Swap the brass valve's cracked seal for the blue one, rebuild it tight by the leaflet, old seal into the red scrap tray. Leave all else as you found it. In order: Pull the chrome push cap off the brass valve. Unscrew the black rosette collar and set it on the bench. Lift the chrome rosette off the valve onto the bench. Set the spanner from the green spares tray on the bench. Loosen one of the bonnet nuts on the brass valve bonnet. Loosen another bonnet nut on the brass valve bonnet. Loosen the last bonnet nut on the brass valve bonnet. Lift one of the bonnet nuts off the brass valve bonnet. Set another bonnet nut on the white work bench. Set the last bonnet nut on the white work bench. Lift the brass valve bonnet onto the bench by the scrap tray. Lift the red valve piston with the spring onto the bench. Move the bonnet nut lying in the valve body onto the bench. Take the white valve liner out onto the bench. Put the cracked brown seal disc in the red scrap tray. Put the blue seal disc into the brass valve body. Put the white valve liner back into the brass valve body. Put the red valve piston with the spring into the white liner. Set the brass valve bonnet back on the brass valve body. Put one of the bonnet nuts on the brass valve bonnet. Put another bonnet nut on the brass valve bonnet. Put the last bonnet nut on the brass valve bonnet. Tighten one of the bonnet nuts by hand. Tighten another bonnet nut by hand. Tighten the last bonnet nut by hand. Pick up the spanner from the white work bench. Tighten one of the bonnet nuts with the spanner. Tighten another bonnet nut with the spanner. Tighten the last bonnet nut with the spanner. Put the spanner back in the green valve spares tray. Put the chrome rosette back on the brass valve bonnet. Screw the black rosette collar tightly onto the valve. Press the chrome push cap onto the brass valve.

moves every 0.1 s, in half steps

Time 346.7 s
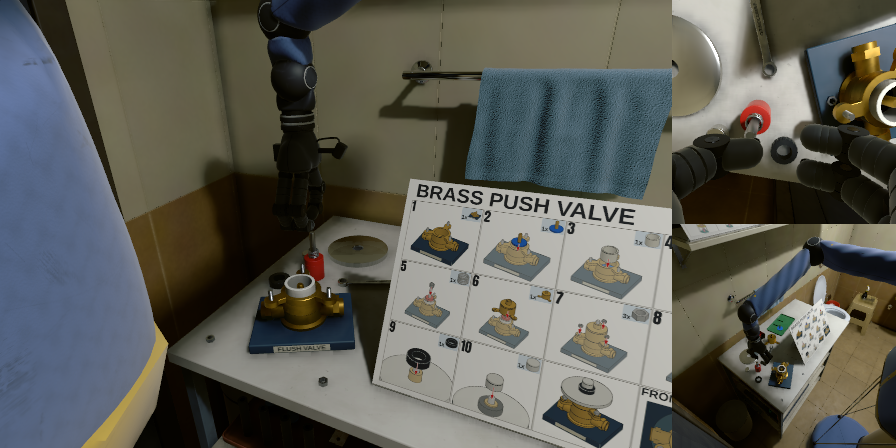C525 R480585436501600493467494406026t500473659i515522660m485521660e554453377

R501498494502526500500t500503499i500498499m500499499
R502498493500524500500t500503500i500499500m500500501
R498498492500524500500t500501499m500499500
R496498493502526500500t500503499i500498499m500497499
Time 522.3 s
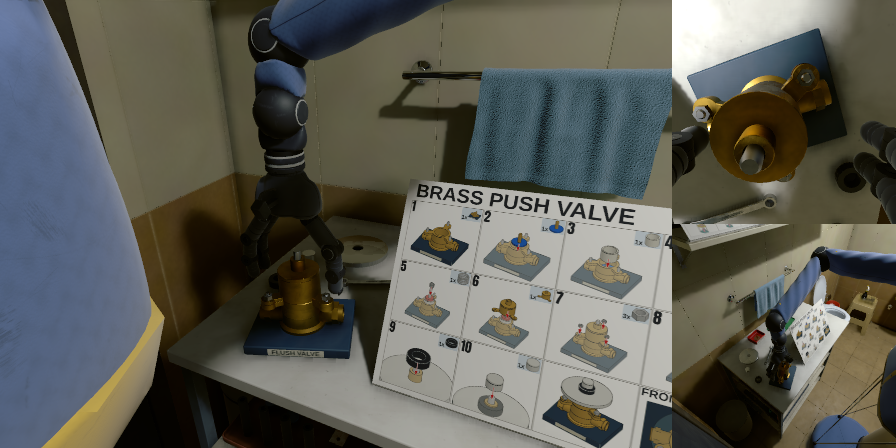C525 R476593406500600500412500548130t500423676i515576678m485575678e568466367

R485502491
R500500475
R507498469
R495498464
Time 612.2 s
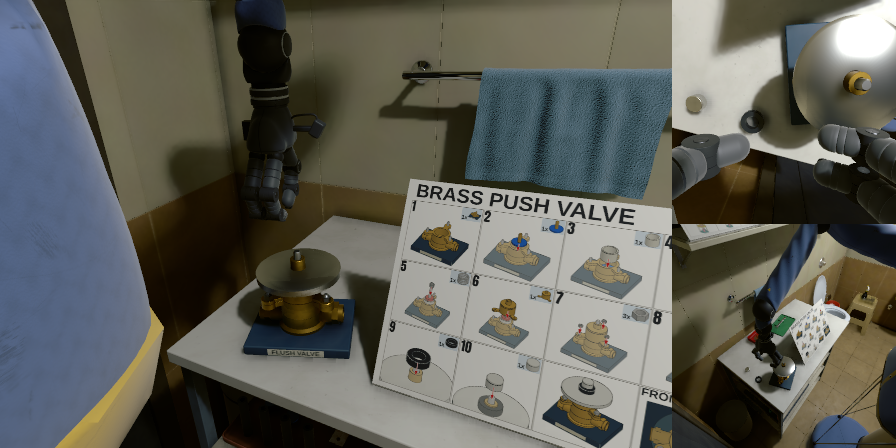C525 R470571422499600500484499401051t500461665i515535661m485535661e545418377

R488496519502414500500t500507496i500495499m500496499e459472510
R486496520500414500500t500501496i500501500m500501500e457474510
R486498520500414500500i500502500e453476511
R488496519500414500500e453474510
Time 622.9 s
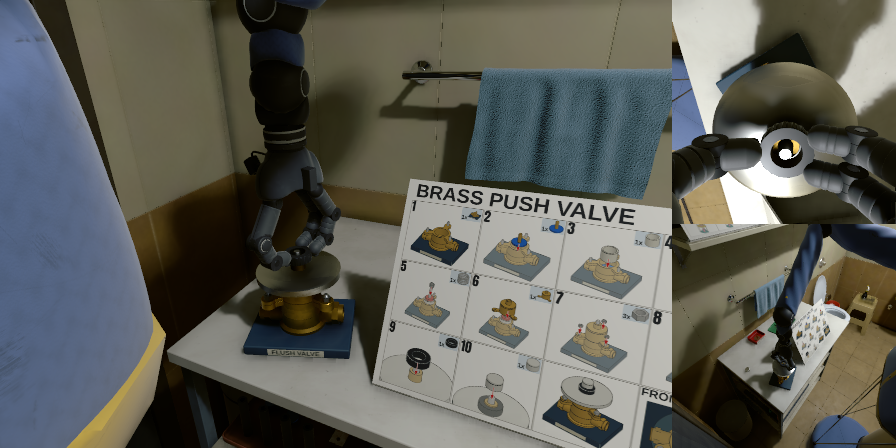C525 R479582400501600500564500577033t500471659i515527660m485526660e555424374

R497498503t500510497
Rt500511496i500490496m500491496
R494496501t500513495i500489496m500490496
R494498501i500488495
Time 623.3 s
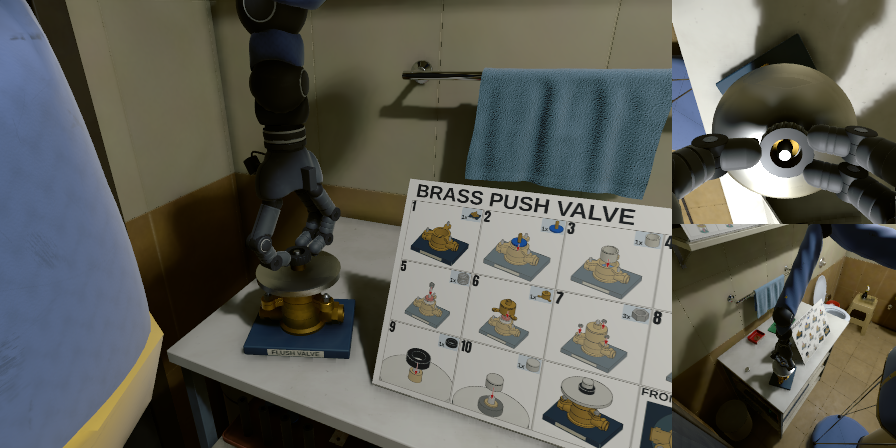C525 R479582400501600500564500577033t500471659i515527660m485526660e555424374

hold
R498500499
hold
Rt500512495i500490495m500491496
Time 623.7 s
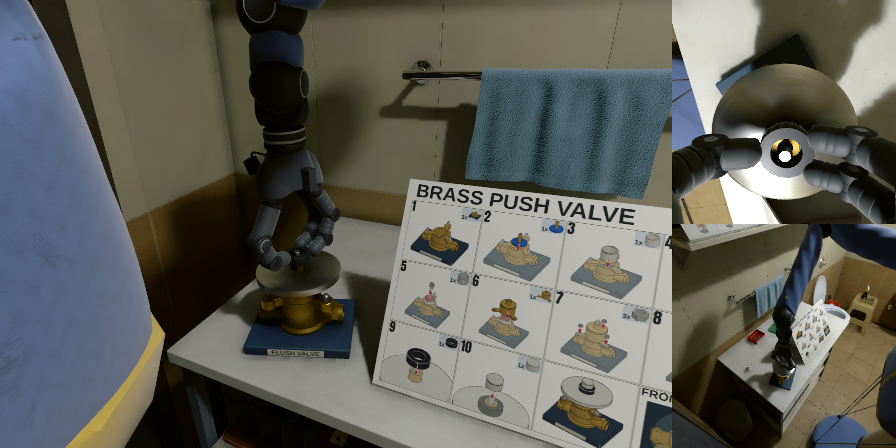C525 R479583400501600500564500577033t500471659i515527660m485526660e555424374

Rt500509497i500492497m500493497
hold
hold
R496502499
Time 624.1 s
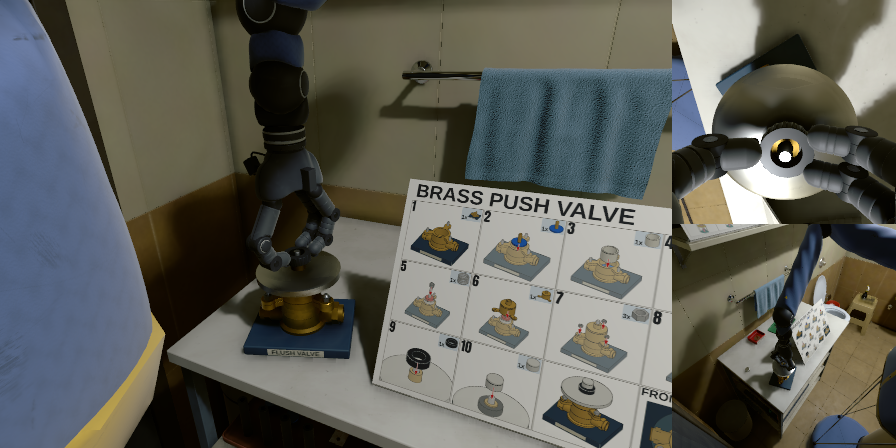C525 R479583400501600500564500577033t500471659i515527660m485527660e555424374

R496506499
R498506499
R498506499
hold
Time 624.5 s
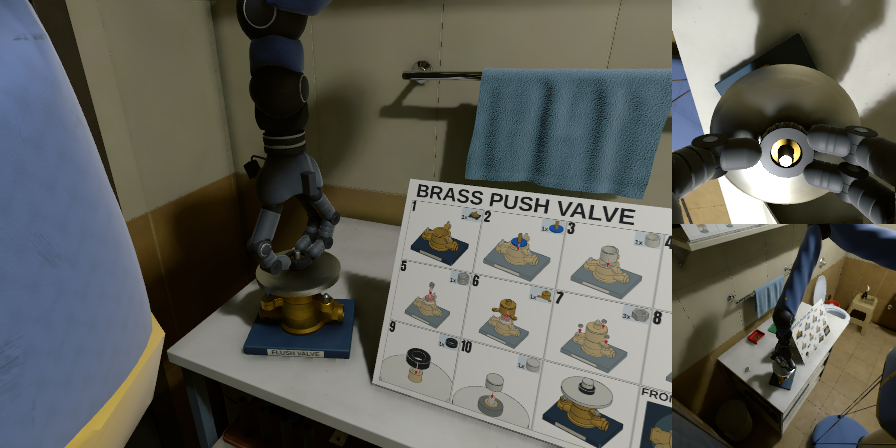C525 R479584400501600500564500577033t500471659i515527660m485527660e555426374

hold
Rt500511495i500491496m500491496
Rt500512495i500489496m500490496
R496498501500506500500t500515493i500487494m500488494
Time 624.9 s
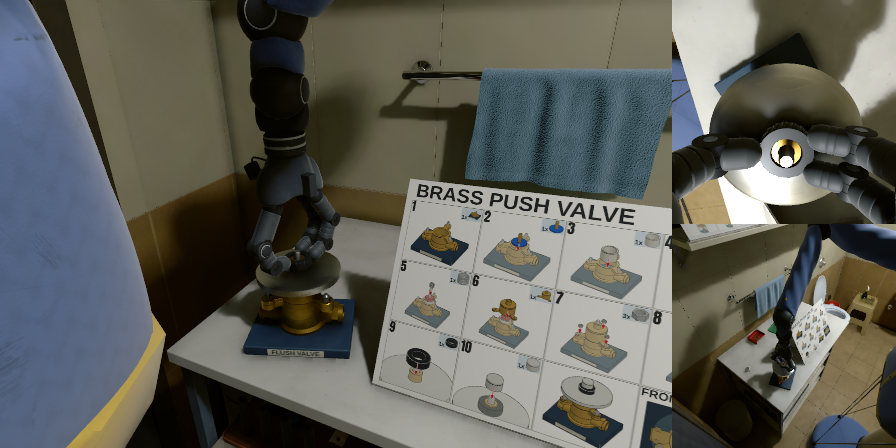C525 R479585400501600500564500577033t500471659i515527660m485527660e555426374

R496498501500542500500t500516493i500486494m500487494
R496498501500580500500t500517493i500485494m500486494
R496498501500596498500
R496498501500600498500e523536492
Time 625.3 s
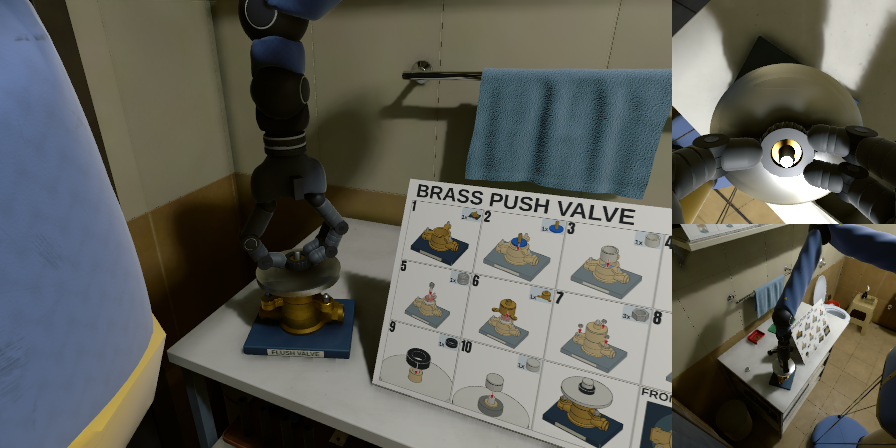C525 R479585400501600499596500529032t500472659i515527660m485527660e559431373

R497498503500602498500t500516492i500485493
R496500501500600500500
R498498500500600500500e526536487
R498500500500600500500
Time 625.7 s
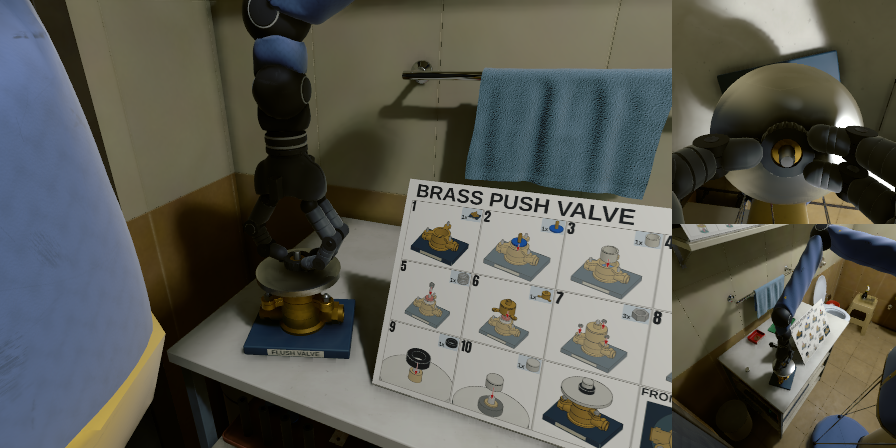C525 R479585401500600499589500454032t500472659i515527660m485527660e564439371

R498500500500600498500
R498498500500600498500e520538489
R498500500500598500500
R498500499502596500500e520534489
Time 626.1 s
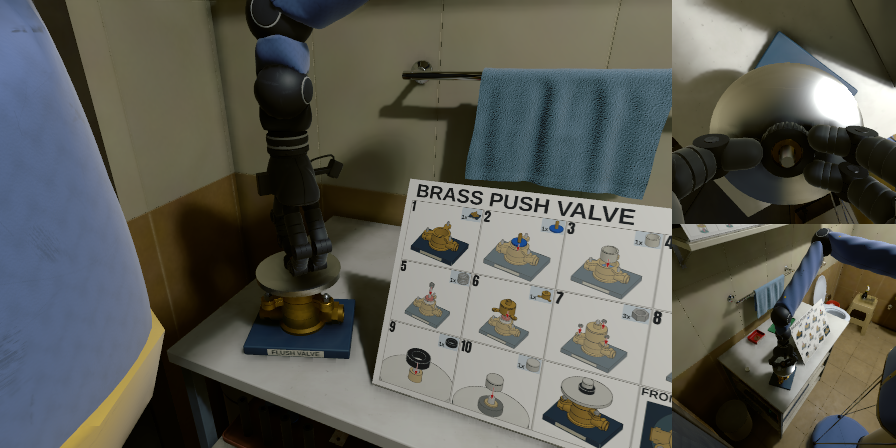C525 R479585401499600499534500406032t500472658i515527660m485527660e568447368

R498498499501596498500
R498500499500596500500
R498500499500594500500e518530487
R498500499500594500500
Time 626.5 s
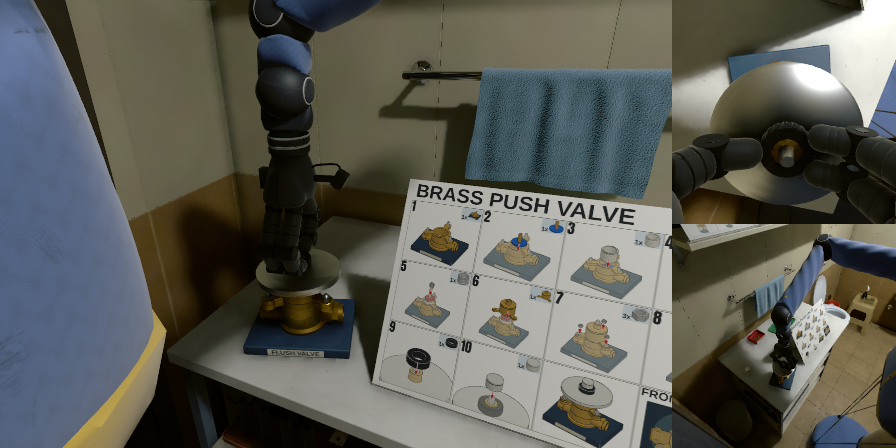C525 R479585401499600500463500407032t500472658i515527660m485527660e571453366

R497500497500596498500
R497500497500596498500e510526491
R497500497500594500500
R497500497502594500500
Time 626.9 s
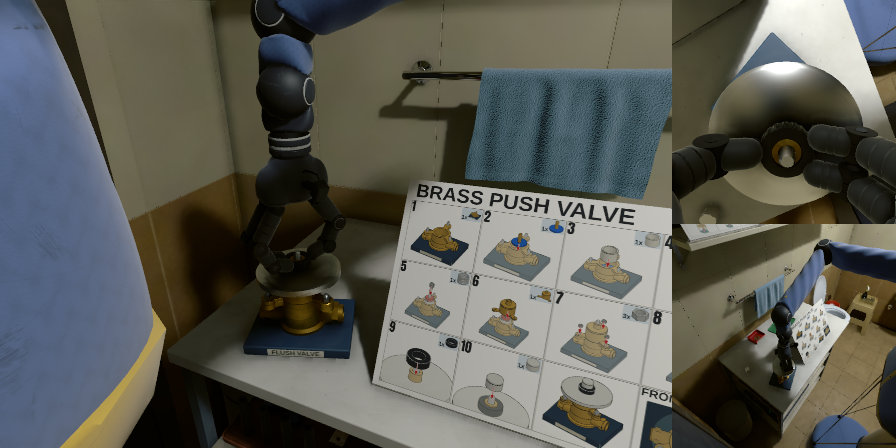C525 R480585401499600501411499455032t500472658i515527660m485527660e574459364

R495500497500594498500
R495500497500594498500e503526495
R495500497500596498500
R495500497500596498500
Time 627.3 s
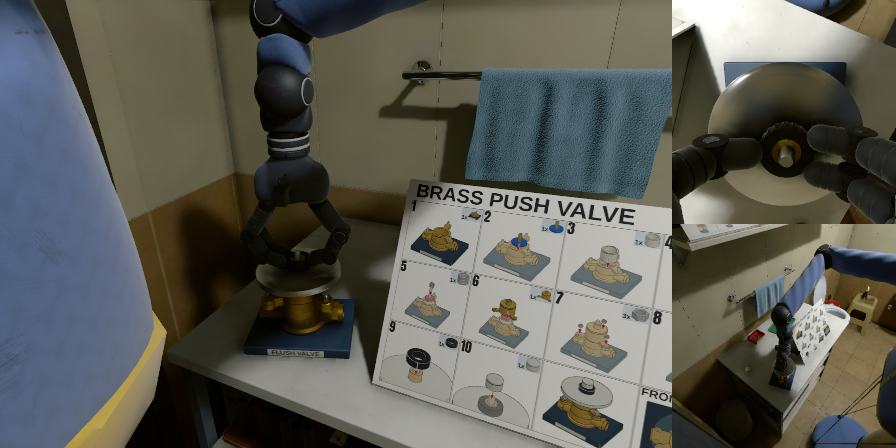C525 R480585401500600501404500526032t500472658i515527660m485526660e575465363

R495500497500594500500e502526493
R495500497500594500500
R493500498500594498500
R493500498500594498500e496522499
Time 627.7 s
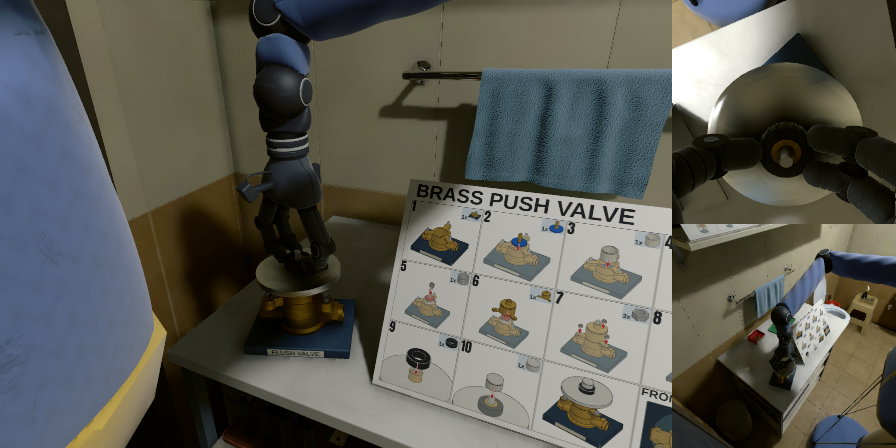C525 R480585400500600501445500583032t500472658i515527660m485526660e575470361

R493500498500596498500
R493500498500594498500t500515494i500487495m500487495
R493500498500566500500t500507498i500494498m500494498
R494500499500528500500t500499500i500500501m500500501
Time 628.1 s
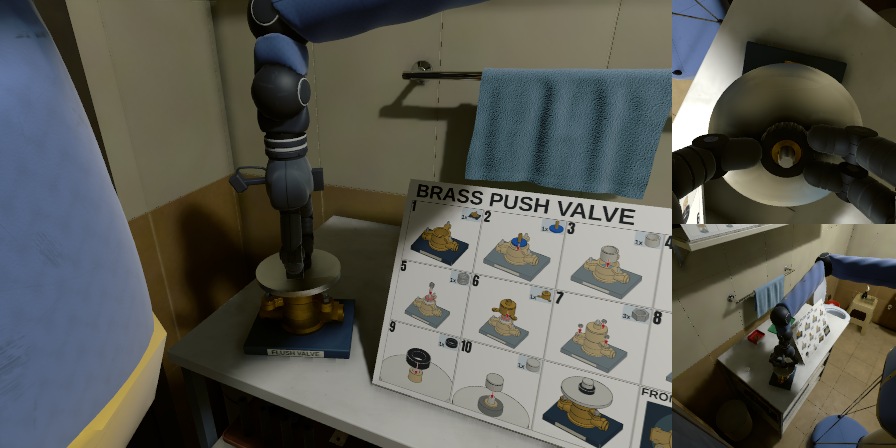C525 R479585400500600501499499600033t500471659i515527660m485527660e575474360

Rt500498500i500502500m500502500
Rt500497500i500503500m500503500
Rt500497500i500504499m500504499
Rt500496501i500504500m500505500
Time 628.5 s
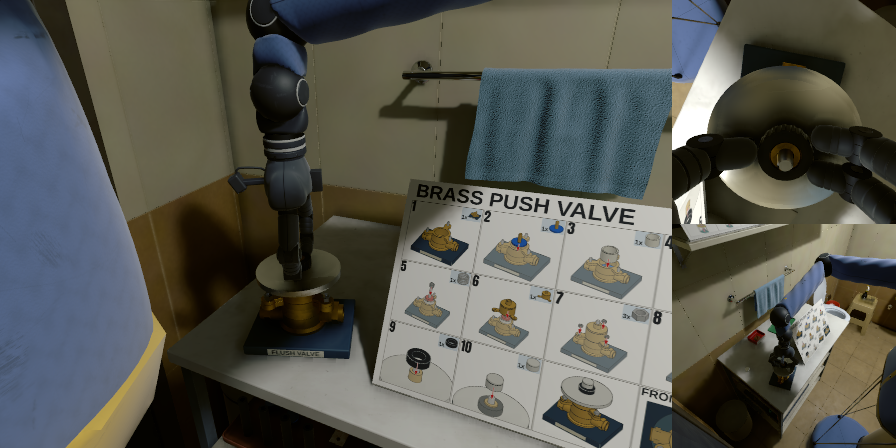C525 R479585400501600500499500600040t500467659i515530660m485530660e575475361

Rt500497500m500504500
hold
Rt500500499
Ri500501500
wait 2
R500498498500460500500e500486502
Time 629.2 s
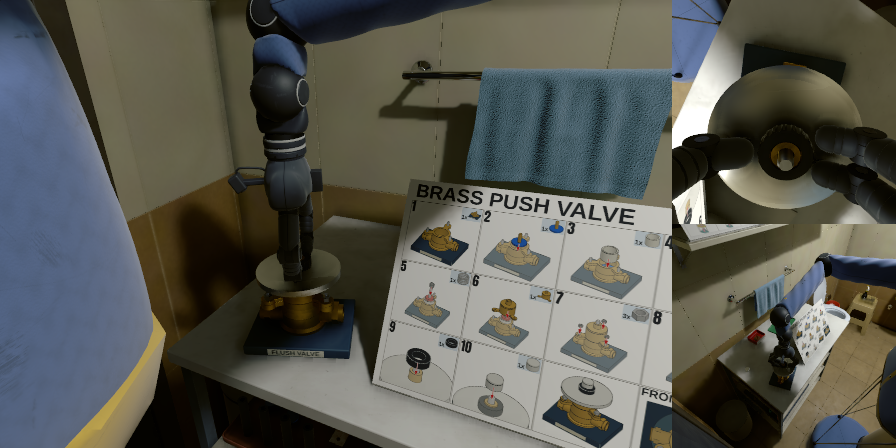C525 R479585400501600500499500600045t500465658i515533660m485533660e575475361

R500498498500418500500
R498496500500406500500
R500498498500406500500e502480501
R498496500500404500500
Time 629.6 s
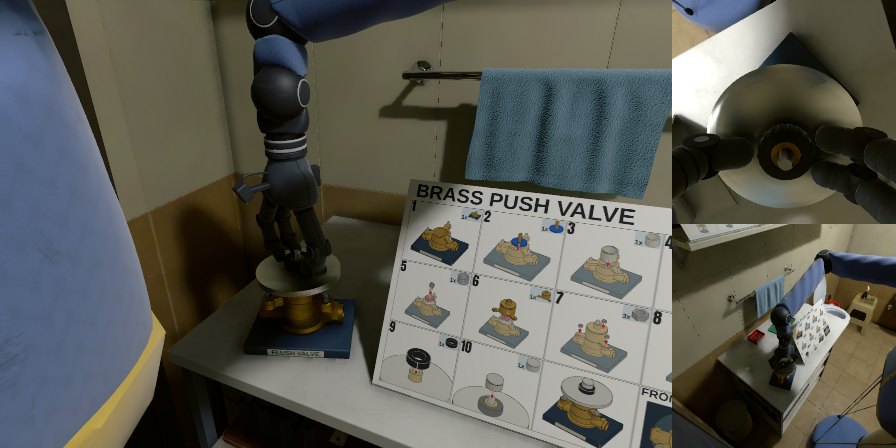C525 R479585400501600501438500578045t500465658i515533660m485533660e575470362

R498496500500404500500
R498498500500406500500e504480501
R498498500500406502500
R498498500500406500500e499474504
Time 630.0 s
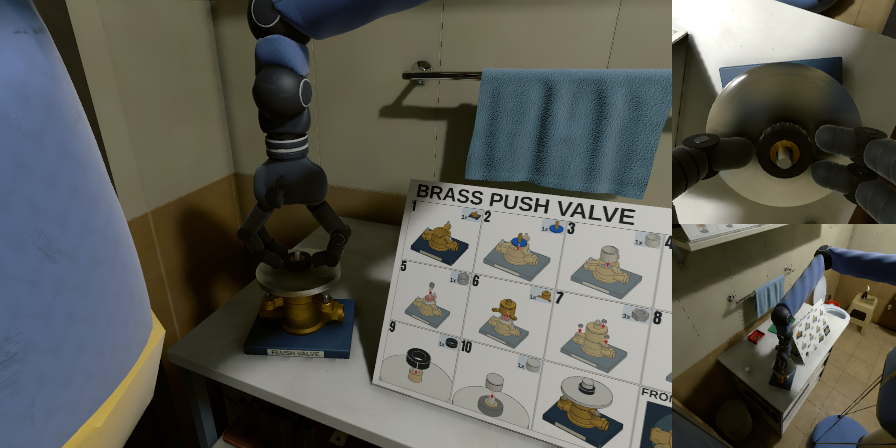C525 R479585401500600501401500517045t500465658i515533660m485533660e575465363

R498498500500406500500
R498496500500406500500
R498496500500406500500e497474505
R498498499498404500500
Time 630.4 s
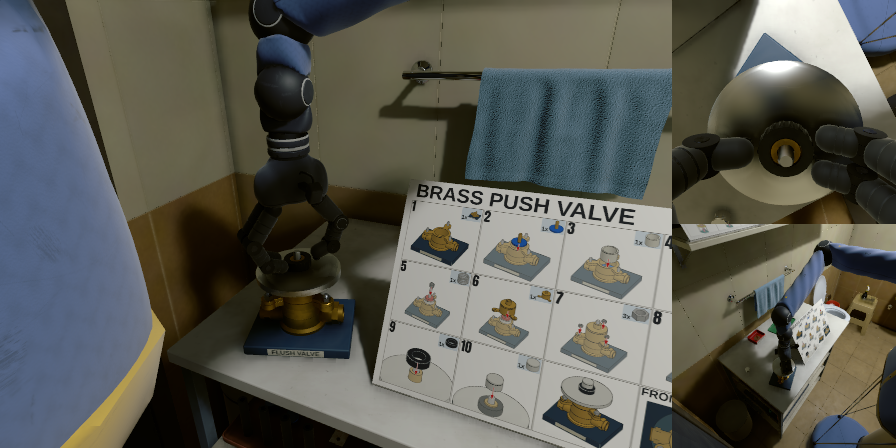C525 R480585401500600501415500448045t500465658i515533660m485533660e573459364

R496498501498404500500
R496498501500406500500
R496498499500406500500e490472509
R496496499500406500500
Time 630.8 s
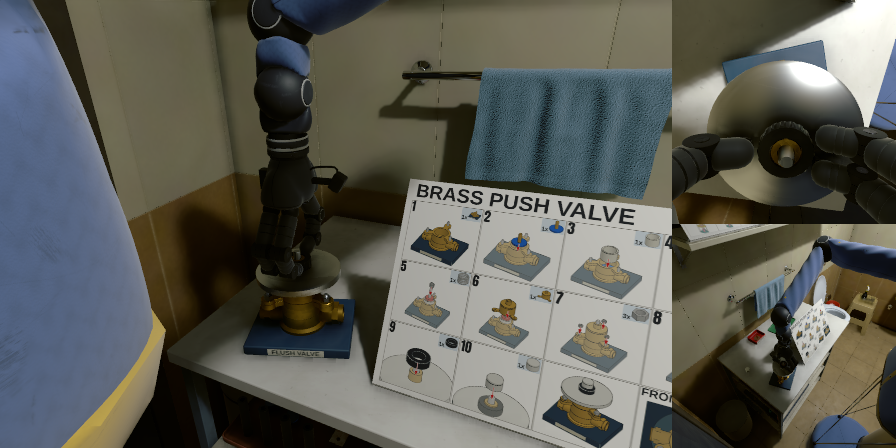C525 R479585401500600500471500404045t500465658i515533660m485533660e571453366

R496496501500406502500
R498498499500406502500
R498496499500404500500e488464509
R496496499500402500500
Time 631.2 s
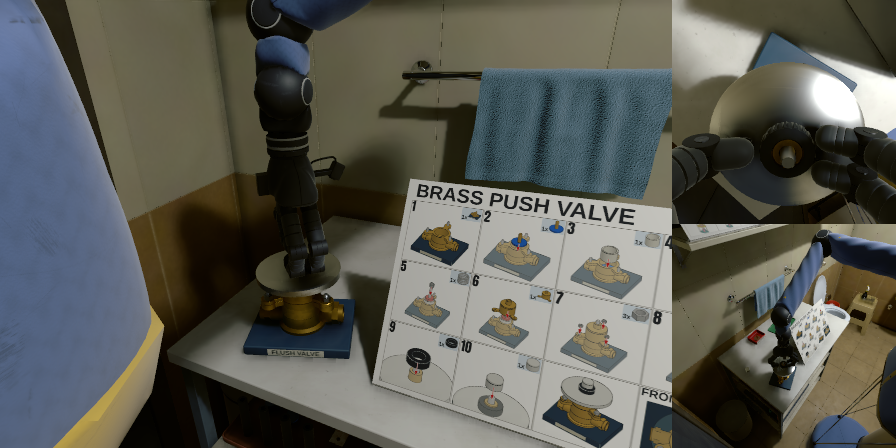C525 R479585401500600499542500409045t500465658i515533660m485533660e568447368

R494498499500402500500
R497498497500402500500e487472507
R497496497500400500500
R497496497500400500500e483468508
